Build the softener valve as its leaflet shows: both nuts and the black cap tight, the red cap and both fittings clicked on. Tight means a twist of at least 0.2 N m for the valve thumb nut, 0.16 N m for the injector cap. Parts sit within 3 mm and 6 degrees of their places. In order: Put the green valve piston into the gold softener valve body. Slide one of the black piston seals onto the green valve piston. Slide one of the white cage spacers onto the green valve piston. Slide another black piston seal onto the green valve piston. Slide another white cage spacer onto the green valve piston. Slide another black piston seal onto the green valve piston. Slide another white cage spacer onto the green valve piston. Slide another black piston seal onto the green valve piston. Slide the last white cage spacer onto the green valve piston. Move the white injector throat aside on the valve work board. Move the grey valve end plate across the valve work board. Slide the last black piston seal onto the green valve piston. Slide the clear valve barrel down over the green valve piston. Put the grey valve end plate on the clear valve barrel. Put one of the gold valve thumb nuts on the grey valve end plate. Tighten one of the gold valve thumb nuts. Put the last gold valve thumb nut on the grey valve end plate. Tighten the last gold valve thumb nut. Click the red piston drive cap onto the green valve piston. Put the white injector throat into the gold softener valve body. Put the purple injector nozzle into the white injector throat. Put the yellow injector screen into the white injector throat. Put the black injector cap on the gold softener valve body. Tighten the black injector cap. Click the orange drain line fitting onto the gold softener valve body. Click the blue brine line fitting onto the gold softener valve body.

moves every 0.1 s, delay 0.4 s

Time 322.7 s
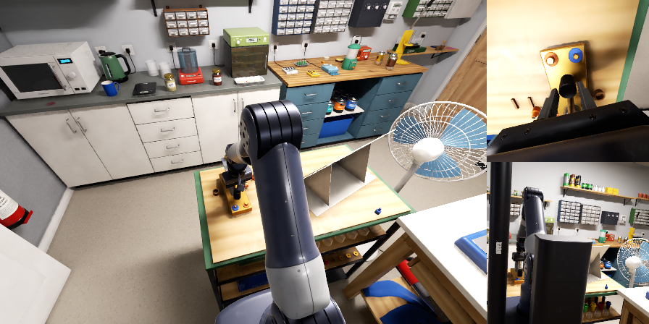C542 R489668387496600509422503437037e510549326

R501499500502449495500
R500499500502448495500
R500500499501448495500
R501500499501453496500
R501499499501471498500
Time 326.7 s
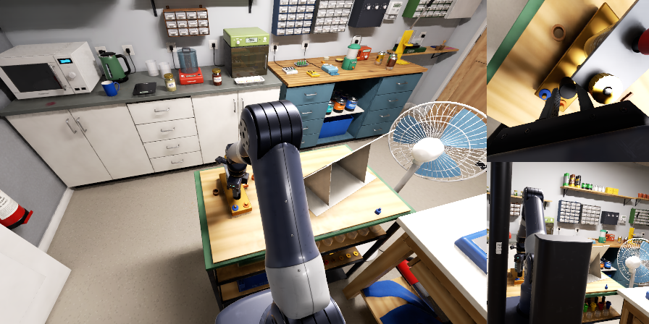C542 R489668387497600508528493596032e510549326

R501500499
hold
R501499499
R501494498
R501489497499500500500
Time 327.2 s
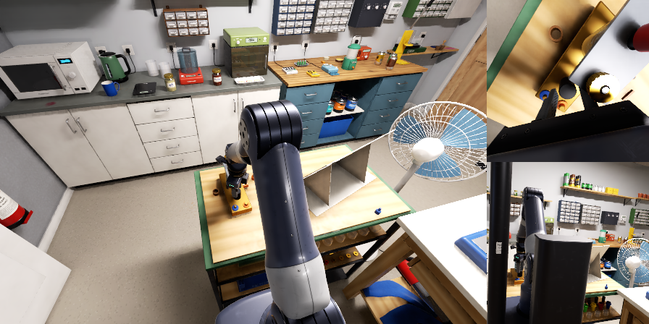C542 R489668387497600509530492595038e510549326

R502489495495500499500
R502490494491500497500
R502480496493500498500
R501466499
R504455500500501501500
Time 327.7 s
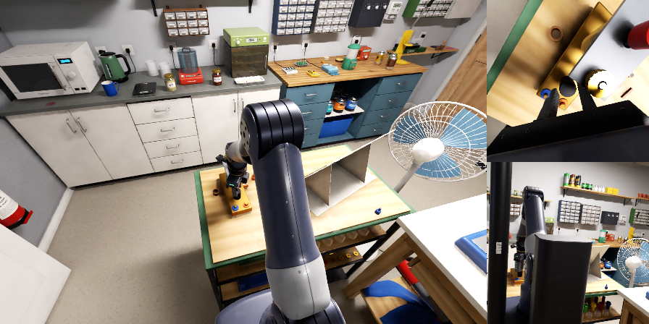C542 R489665387498600508530494595038e510547324

R509454502501503502505
R521470508502508505500
R532491514503513509500
R536510518505515510500
R534520519506515509500
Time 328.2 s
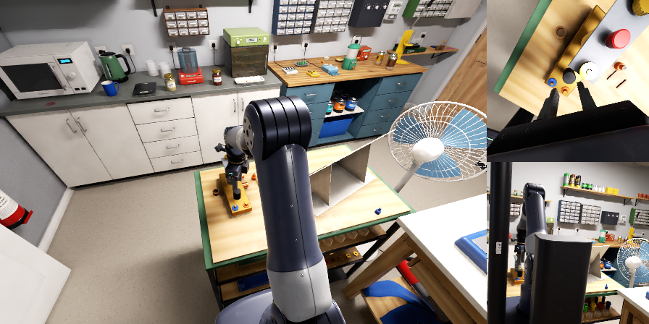C542 R491649386499600500531500595038e514541317

R527526522506515509500
R520526526507515509500
R512525530507515509500
R505524533508515508500
R499525536509515507500
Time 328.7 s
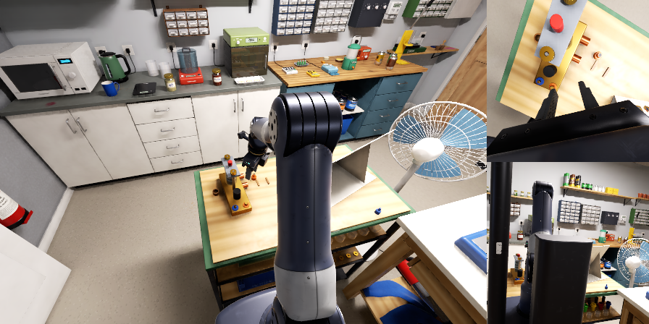C542 R507649395484598510554500584043e524543322

R494524537509515507500
R493521532507512505500
R494518525506509504500
R496509513504505502500
hold
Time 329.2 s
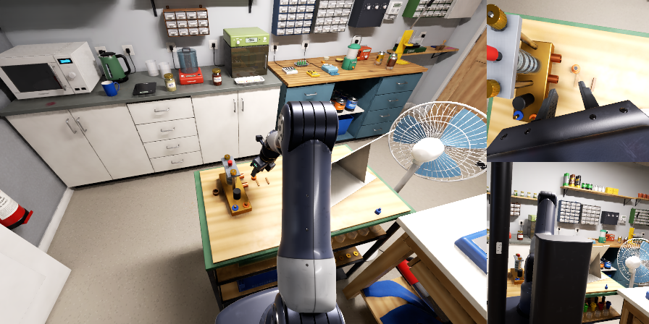C542 R510664413474592529576500565043e527554334

hold
hold
R500500499
hold
hold
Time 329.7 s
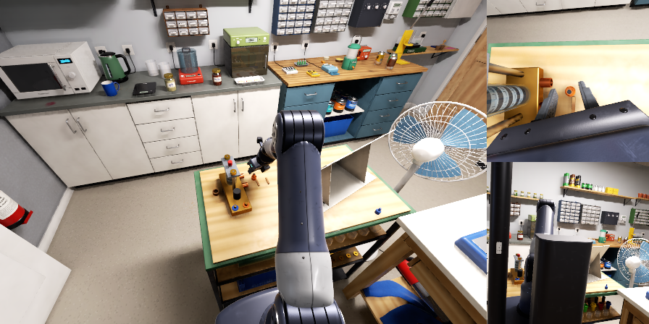C542 R508670422474588538583500556043e526559339

hold
R500500499
hold
R500499499
hold
R500506499
R499519499
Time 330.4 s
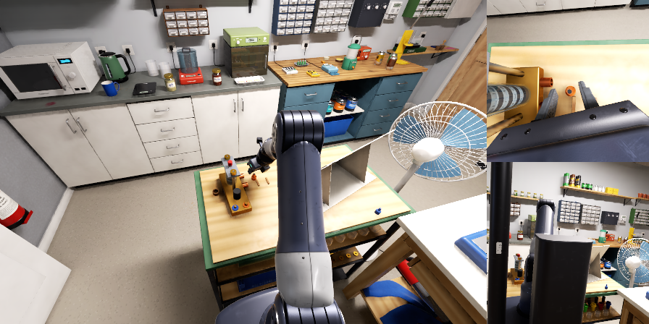C542 R508671422474588538583500556043e526560339

R499527499
R500524499
R500516499
hold
hold
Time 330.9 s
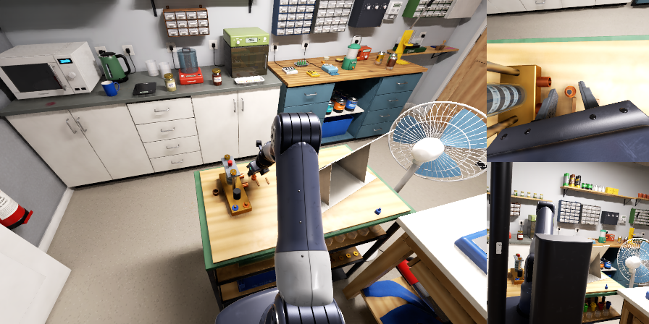C542 R507678422474589538583500556043e526564342

hold
R501499499500500500460
R501499499500500500460
R501499499500500500461
hold
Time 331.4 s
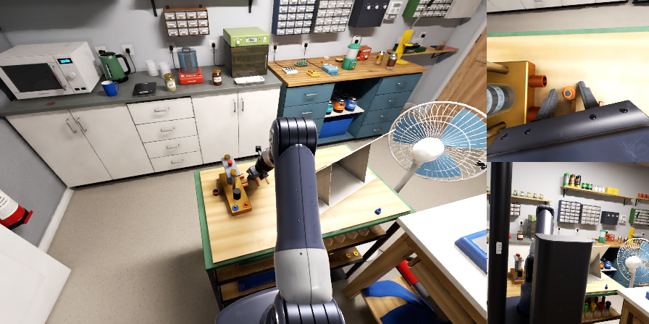C542 R507682422474588539583500556043e526566344

hold
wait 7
R499485496
R498472491500497500500
R496468478500493500500
R493472466500489501500
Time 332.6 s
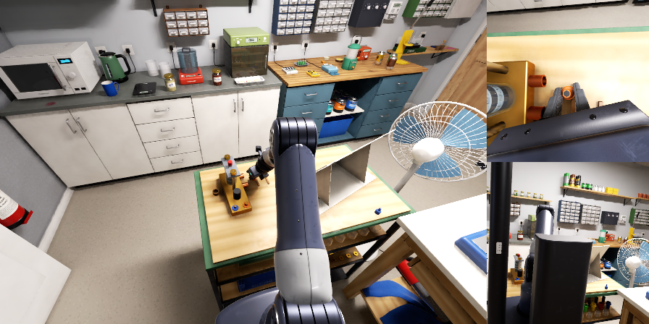C542 R507682422474589538582500557024e526566344

R491475460500487501500
R491478458500486500500
R490484455500485500500
R489491453499484500500
R489501452499484500500
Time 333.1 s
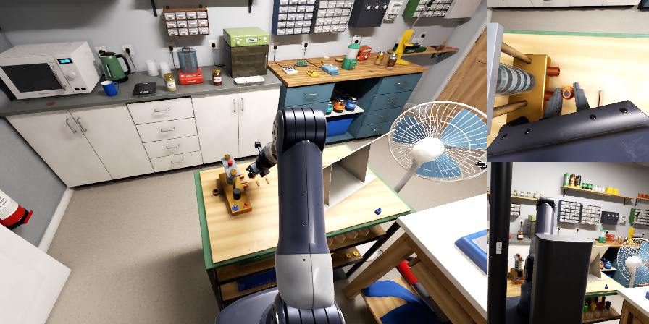C542 R505669411469588535575500566024e526552332

R490510454500485500500
R492513463500488500500
R494511474499491500500
R497507486499495500500
hold
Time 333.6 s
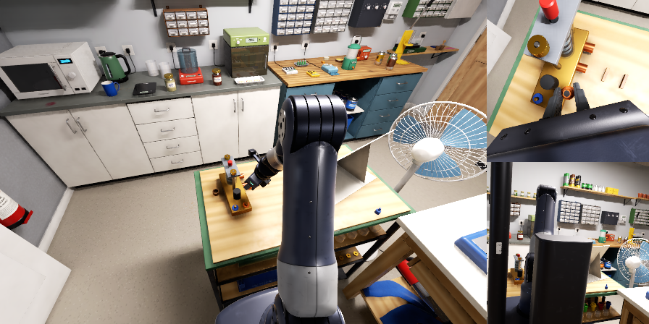C542 R500664386461588525553500585024e526543322

hold
hold
hold
hold
hold
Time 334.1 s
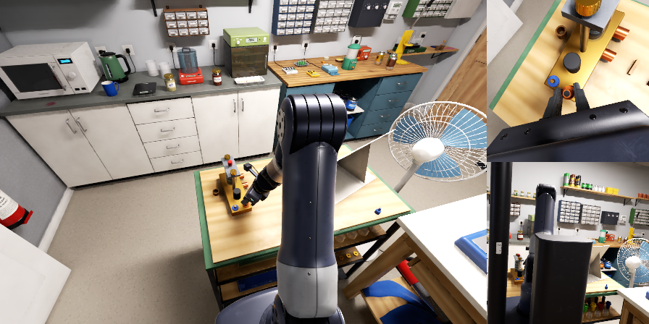C542 R498668377458589520544500590024e525543322

R500500500
hold
hold
hold
R501506499
R501512499
R501509500
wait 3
R501505499
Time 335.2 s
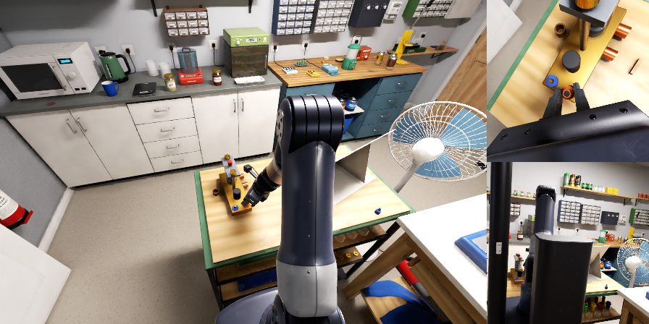C542 R498672377458589520544500590024e525545325

R501510499
R500508499
R500505499500500500500
hold
hold
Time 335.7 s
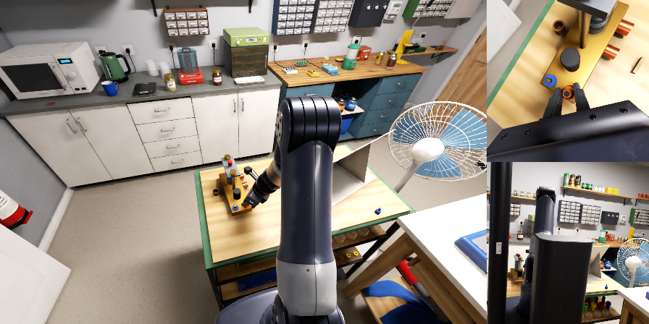C542 R498674377458588520544500590024e525546326

R500502499
R500498499
hold
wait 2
R501499499500500500514
R501499499500500500508
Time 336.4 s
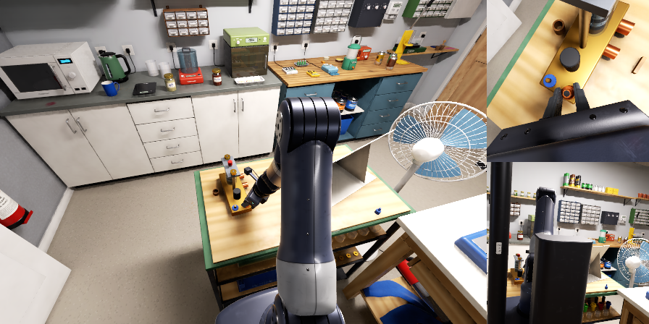C542 R498673377458588520544500590024e525546326

hold
R500500499
R502499498
R514493493
R527486487500500500506
R539486484500501500500
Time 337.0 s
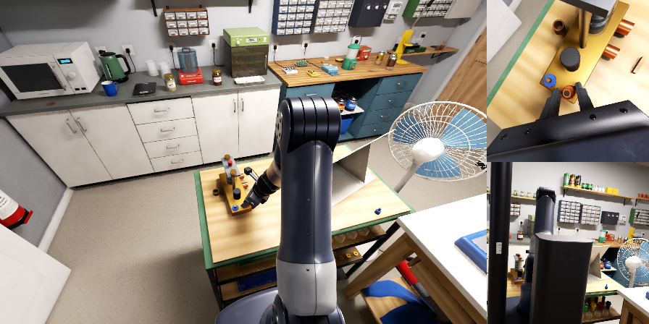C542 R498673377458588521544500590032e525546326

R547489484500502500500
R549494485500502500500
R551498486500502500500
R552501486499503500500
R551501487499503500500
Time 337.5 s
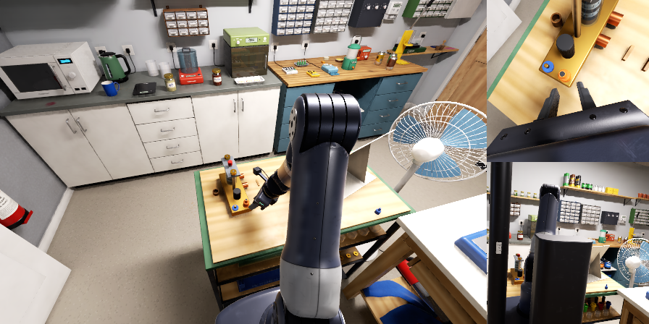C542 R511668372458588521545500590038e535541319

R551501487500503500500
R550501488500503500500
R553501489500503499500
R552501491500503499500
R552501494500503500500
